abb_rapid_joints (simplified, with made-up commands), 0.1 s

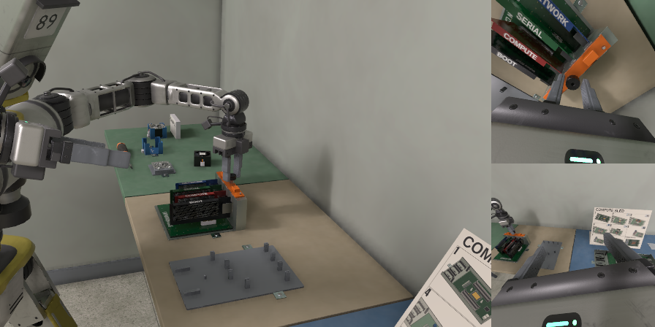R joints 8 76 52 140 -80 71 11, 337 -254 418, 83 48 -29, 54 -81 22, 110. L joints 94 63 -93 87 -88 91 165, 476 378 121, 0 0 -100, 63 78 0, 32. Torso joints 412. Base. Camera 543 -867 665, -2 93 -38, 100 4 5
T_ROB_R: MoveAbsJ [8.3,75.5,51.7,139.9,-79.7,71.0,10.7], v10, fine, tool0;
T_ROB_R: g_MoveTo 110.0;
T_ROB_L: MoveAbsJ [93.8,62.6,-92.5,86.5,-88.2,91.0,164.9], v10, fine, tool0;
T_ROB_L: g_MoveTo 32.3;
Set_torso [411.8];
Set_base [0.0,0.0,0.0];

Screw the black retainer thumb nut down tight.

T_ROB_L: MoveAbsJ [93.8,62.6,-92.5,86.6,-88.1,91.0,165.1], v10, fine, tool0;
T_ROB_L: g_MoveTo 20.4;
